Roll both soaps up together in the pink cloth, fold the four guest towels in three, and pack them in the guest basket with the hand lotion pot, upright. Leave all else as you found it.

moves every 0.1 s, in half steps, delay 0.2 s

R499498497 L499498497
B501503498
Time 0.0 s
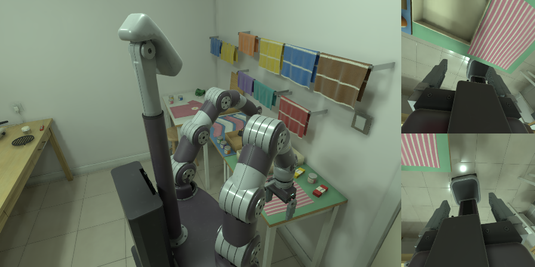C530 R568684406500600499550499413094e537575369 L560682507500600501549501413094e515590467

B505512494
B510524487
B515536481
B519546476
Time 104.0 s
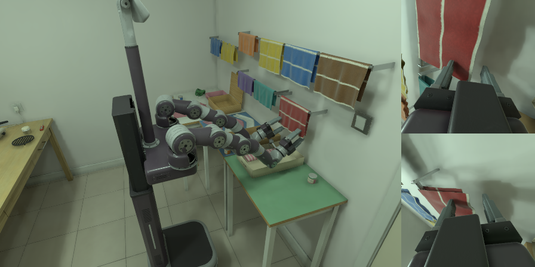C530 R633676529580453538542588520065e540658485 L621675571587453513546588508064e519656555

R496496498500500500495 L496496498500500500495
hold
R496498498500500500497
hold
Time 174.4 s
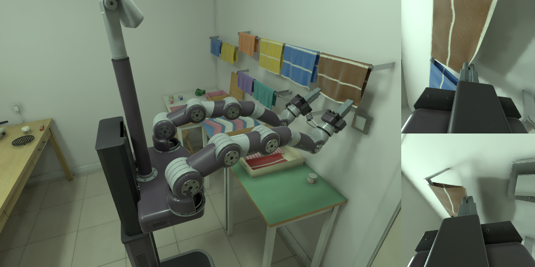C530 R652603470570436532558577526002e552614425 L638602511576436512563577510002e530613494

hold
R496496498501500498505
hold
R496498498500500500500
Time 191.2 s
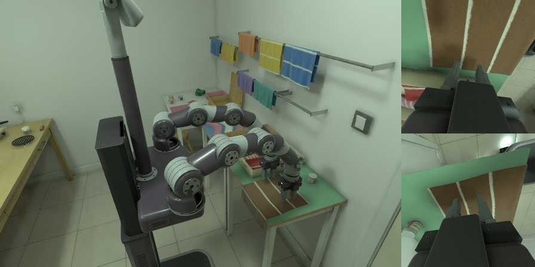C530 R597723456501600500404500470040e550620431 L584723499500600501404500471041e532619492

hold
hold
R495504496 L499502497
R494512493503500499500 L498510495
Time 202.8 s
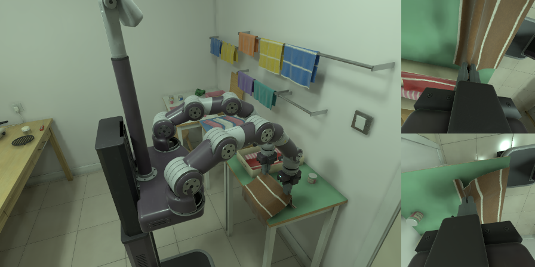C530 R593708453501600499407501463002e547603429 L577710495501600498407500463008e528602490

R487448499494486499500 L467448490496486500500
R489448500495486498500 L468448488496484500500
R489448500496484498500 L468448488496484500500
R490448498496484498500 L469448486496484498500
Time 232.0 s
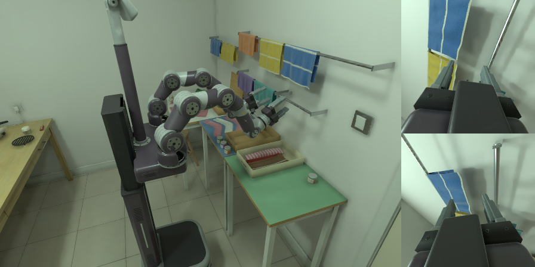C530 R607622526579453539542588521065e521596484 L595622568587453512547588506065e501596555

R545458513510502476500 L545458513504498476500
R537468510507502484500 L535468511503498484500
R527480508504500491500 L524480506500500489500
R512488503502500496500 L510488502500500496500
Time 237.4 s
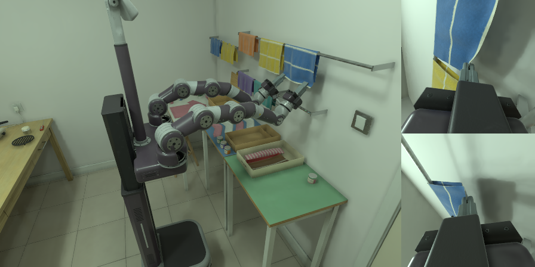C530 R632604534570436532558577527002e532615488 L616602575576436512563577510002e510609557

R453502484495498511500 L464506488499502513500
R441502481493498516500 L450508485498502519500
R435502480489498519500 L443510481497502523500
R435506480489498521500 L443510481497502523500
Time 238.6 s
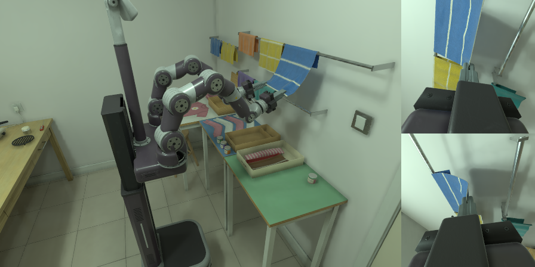C530 R599610524586474544524596512002e507574477 L587610566596474513526597503002e485574552

R442518483486498527500 L440516482495502531500
R441518481486498527500 L440518482497502531500
R443518481485498528500 L443518481498504530500
R443518481483498528500 L443518481498504530500
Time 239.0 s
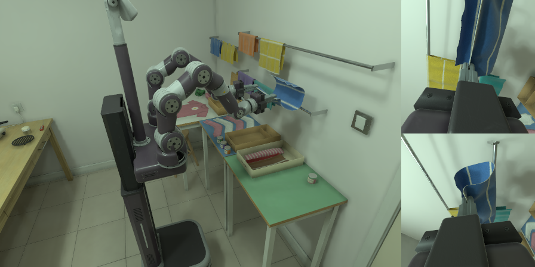C530 R587614520588495547504600502002e495564472 L574613562599496512504600500002e472563550

R444518482484498526500 L444518482497502531500
R444518482486496527500 L444520482497502531500
R444522482485496528500 L444520482495504531500
R444524482483498528500 L443522481497504531500
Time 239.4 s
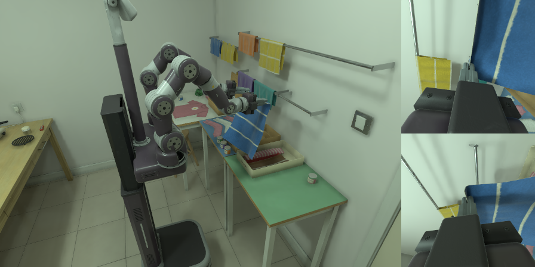C530 R574618516586520547483598490002e481556465 L561618558597520510480598499002e456555547

R442526483483498528500 L442526483497502531500
R442530483483496528500 L442530483497504531500
R443538481486496527500 L444536482497504531500
R444546482486496527500e484498491 L444542482500504530500e498466499
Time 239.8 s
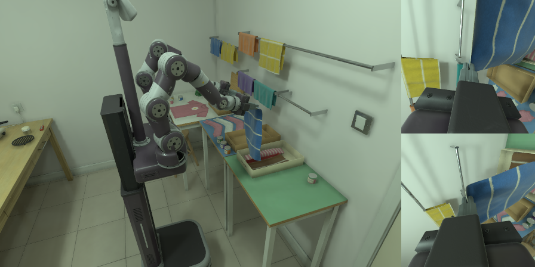C530 R563623512580538546467592480002e473553461 L550623555592538507462592497002e447552546

R446550483484496526500 L444548482499504528500
R451552483485496524500 L452554485498504525500
R456552485487498519500 L457552488498504523500
R465546489492498514500 L465544489501502518500
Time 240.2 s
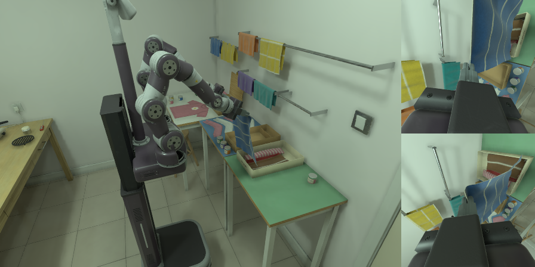C530 R550633508569559542450581469002e468550458 L537633551581558504442581497002e444547546

R475536493493498510500 L475536491499502513500
R485526495495498507500 L485526495499502508500
R492512499 L492514499
R496504498499500502500
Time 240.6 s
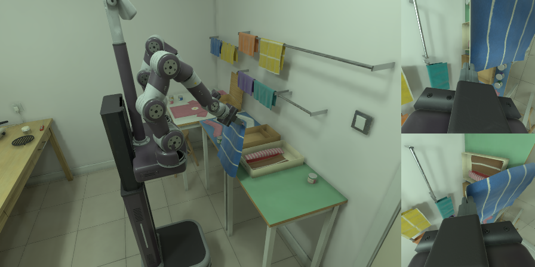C530 R544641506563567540444575464002e469551459 L531641549574567502433574498002e446548546

hold
hold
hold
hold
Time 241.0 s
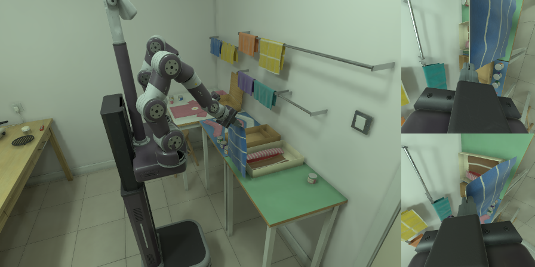C530 R543643506562568539443573463002e469551459 L530643548573568502432573498002e446548546

R500498500
R503500499 L500500500
hold
hold
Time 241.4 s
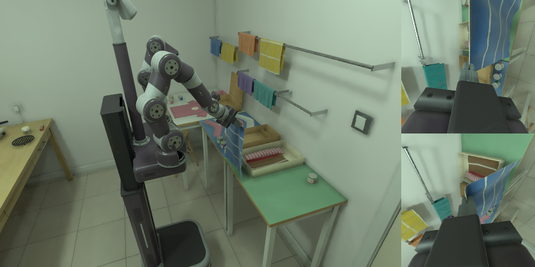C530 R543643506562568539443573463002e469551459 L530643548573568502432573498002e447548546

R498498499 L500498500
hold
hold
hold
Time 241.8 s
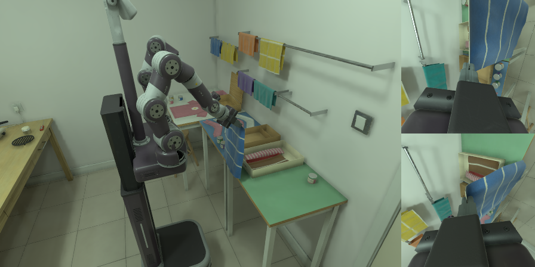C530 R544643506562568539443573463002e470551459 L531643548573568502432573498002e447548546

B500496500
B500487500
B500475501
B500462501
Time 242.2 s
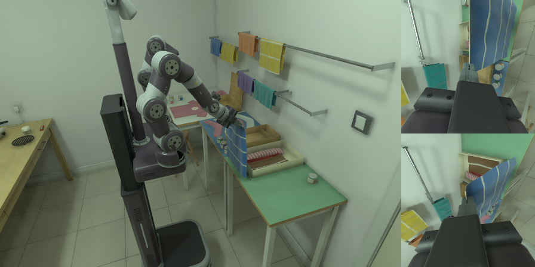C530 R544643506562568539443573463002e470551459 L531643548573568502432573498002e447548545

B500451501
B500444501
B500438501
B500435501
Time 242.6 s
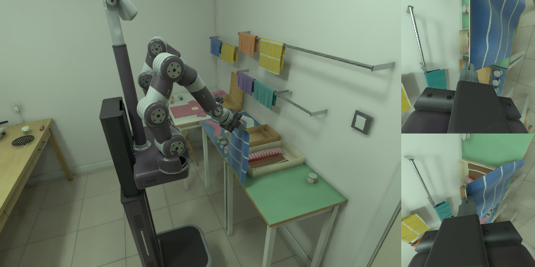C530 R549643489562568539443573463002e476551439 L536643531573568502432573498002e453548525

B500436501
B500439501
B499446501
B499454501
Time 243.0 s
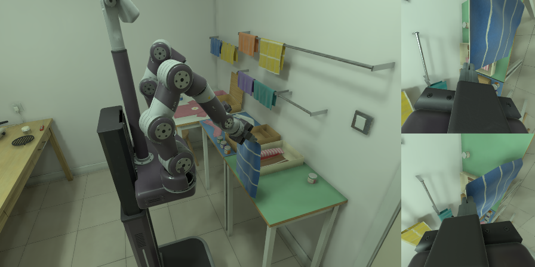C530 R556643466561568540443573463002e482551419 L542643508573568502432573498002e459548505

B500464500
B500477500
B500489500
hold
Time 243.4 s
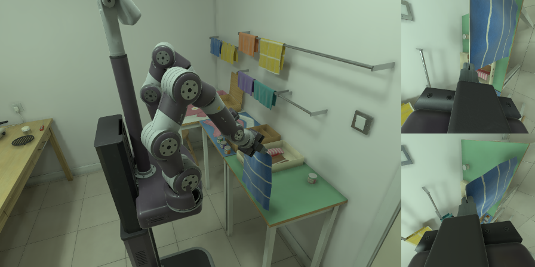C530 R562643445561568540443573463002e488551398 L548643487573568503432573498002e465548484

hold
hold
hold
hold
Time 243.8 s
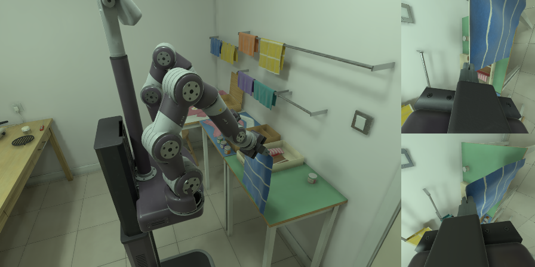C530 R562643445561568540443573462002e488551397 L549643487573568502432573497002e465548483

hold
hold
hold
hold
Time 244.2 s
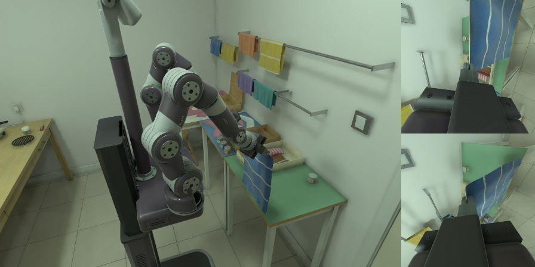C530 R562643444561568540443573462002e488551397 L549643487573568502432573498002e465548483

hold
hold
hold
hold
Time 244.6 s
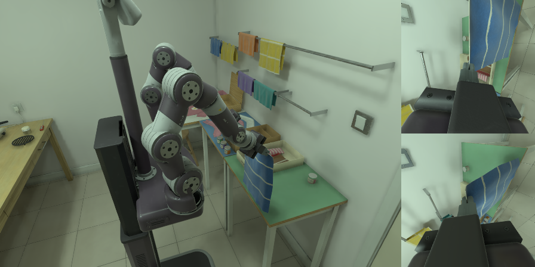C530 R562643444561568540443573462002e488551397 L549643487573568502432573498002e465548483

hold
hold
hold
hold
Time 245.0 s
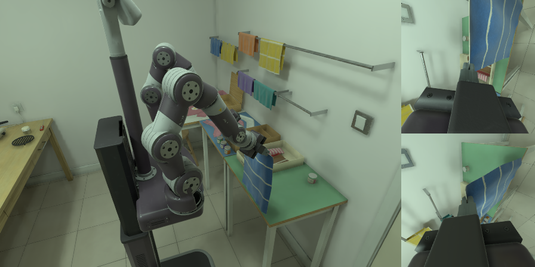C530 R562643444561568540443573462002e488551397 L549643487573568502432573498002e465548483

hold
hold
hold
hold
hold
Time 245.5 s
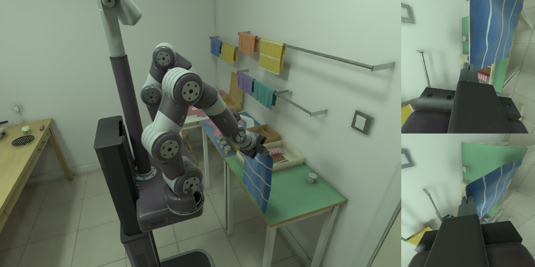C530 R562643444561568540443573462002e488551397 L549643487573568502432573498002e465548483

hold
hold
hold
hold
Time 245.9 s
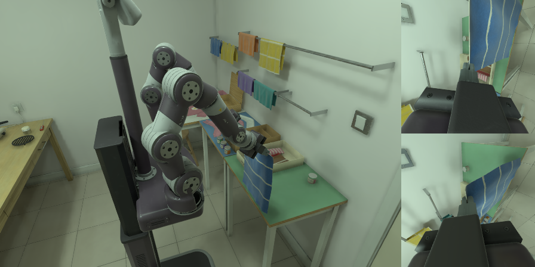C530 R562643444561568540443573462002e488551397 L549643487573568502432573498002e465548483

R494512499 L495512498
R488528497499500502500e522498514 L488528497501500503500
R485546495498500505500e539498526 L486546496499502506500e533514499
R486558498497500507500e549508532 L486560496499502506500e544522500
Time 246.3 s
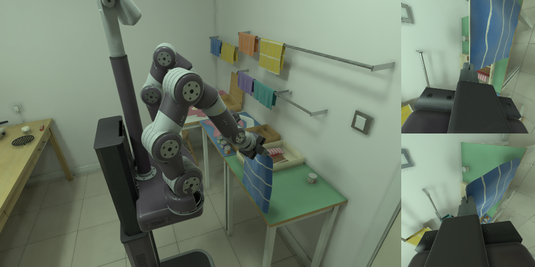C530 R561645444561568540443573462002e489551397 L548645486573568502432573497002e466548483

R489566500497498507500e550520535 L488566497501500507500e555528500
R494566499498498505500 L492566499500500509500e565526500
R498566499496500505500 L498566499500500509500
R502566501495502507500 L502566501499500506500
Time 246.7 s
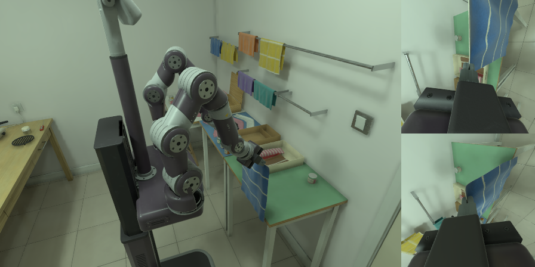C530 R559658444558572539440569460002e498553404 L546657486570572502428570498002e475552484

R507564503495502507500 L507564503499498506500
R514564504498500505500 L511564505501498507500
R517564505497500507500 L515564505500498509500
R520562504495502507500 L520562504499498508500
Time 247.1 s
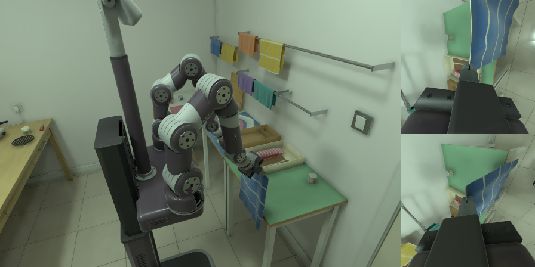C530 R560672445555576536437565458002e510561412 L547672486565576502424565497002e490560484

R524558506495502507500 L525558507499498508500
R529554508495502507500 L528554510500498509500
R535550511495504507500 L534550513500498509500
R540546513495504507500 L538546512500496509500
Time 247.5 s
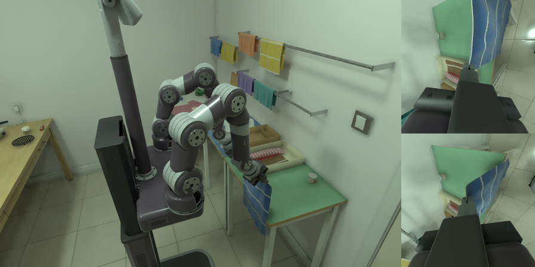C530 R566687446550580532432560457002e523573419 L553687488560580503420560496002e505573485

R545542513497504507500 L543542512499496508500
R546538514497504507500 L546538514499496508500
R548536515495504507500 L546538514499498508500
R548536515495502507500 L548536515501498507500
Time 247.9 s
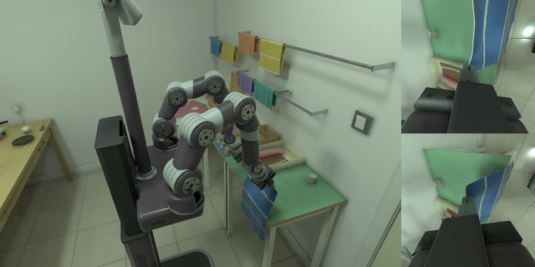C530 R574696449547583529428555457002e529580422 L561696491555584504417555494002e512579487

R550536515497502507500 L548536515501496507500
R550534515497502507500 L549534513499496508500
R550534515495504507500 L549534513499498508500
R550532515495504507500 L550534515499498508500
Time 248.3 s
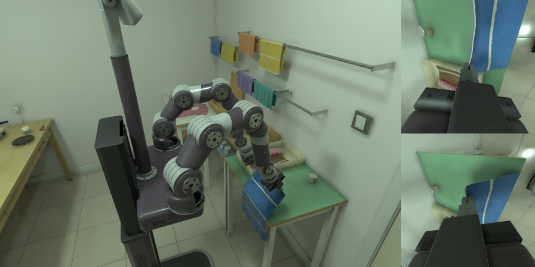C530 R585705452543587525425549457002e536589425 L572705494549587505413549492002e519588488

R550532515496502509500 L550534515499498508500
R550532515496502509500 L550532515499498508500
R552530516495502507500 L551530514500498509500
R552528516497502507500 L552530516500498509500
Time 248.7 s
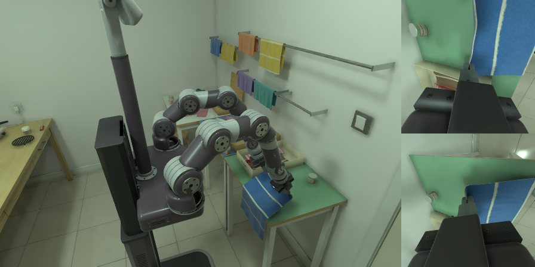C530 R596713456537590521421543457002e543599427 L583713497543590504410543490002e525598490

R553528514497502507500 L552530516499498508500
R552528516497502507500 L552528516499498508500
R548522515497502507500 L548524515499498508500
R543518512498502505500 L541518511499498506500
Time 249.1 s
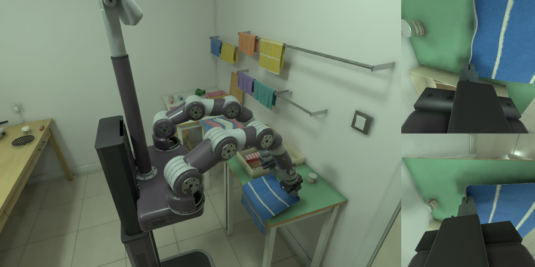C530 R609721459531594517417535457002e549615429 L596721501535594504407535488002e531614493

R533512510497502503500 L531512509500498504500
R521506507497500501500 L521508507
R509500504500500500500 L509502504500500500500
hold
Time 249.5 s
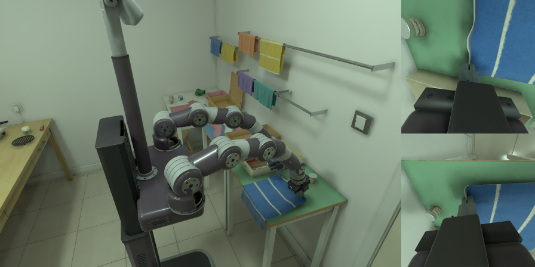C530 R616725462528595514415531457002e551625429 L603725504531595505406531487002e532624493

R498498499500500500500 L498496499500500500500
hold
hold
hold
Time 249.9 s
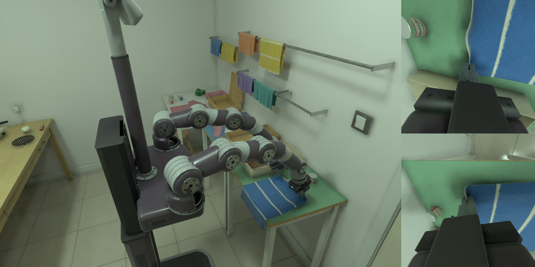C530 R617725462528595514415531457002e551627429 L604725504531595505406531487002e532626493

hold
R496496498 L496498498
R495496498 L495496498
hold
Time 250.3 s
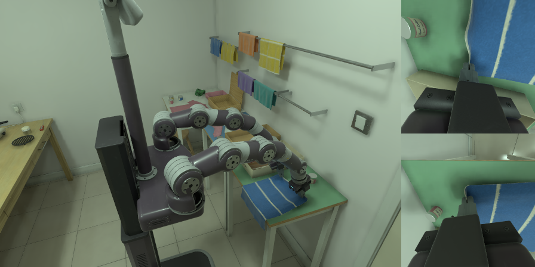C530 R617725462528595514415531457002e551627429 L604725504531595505406531487002e532626493

hold
hold
hold
R497496501500500500510 L498498499500500500510
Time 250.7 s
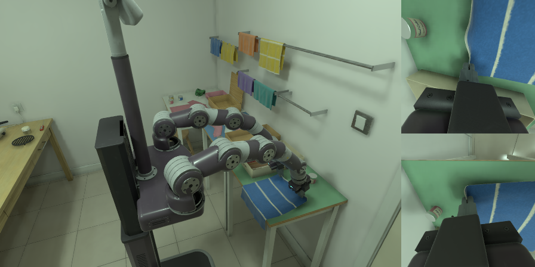C530 R617725462528595514415531457002e551627429 L604725504531595505406531487002e532626493

R499496502500500500509 L499498502500500500509
hold
R500496500500500500505 L499496502500500500505
R500494500 L500494500
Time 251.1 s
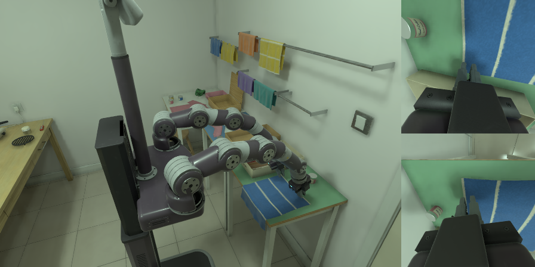C530 R617725462528595514415531457011e551627429 L604725504530595505406531487011e532626493

R499494502500500500512 L500494500500498500510
R499492502 L500494500
R500490500500500500522 L500492500500500500510
R500484500499500502500 L500484500499500502500
